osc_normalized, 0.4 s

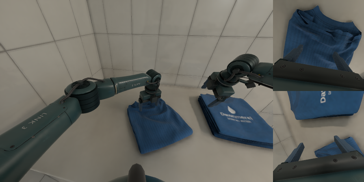R 513 -368 985, 38 -5 -92, -92 6 -38, 100. L 545 -74 874, 7 1 -100, 39 -92 1, 99. Base. Head 0 36. Camera 117 0 1302, 81 0 -59, 0 -100 0

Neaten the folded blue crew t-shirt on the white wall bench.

[0.155, 0.236, -0.103, -0.015, 0.139, 0.080, -0.63, 0.072, 0.181, 0.059, -0.026, 0.044, 0.391, -0.59, 0.000, 0.000, 0.000, 0.000, 0.000]
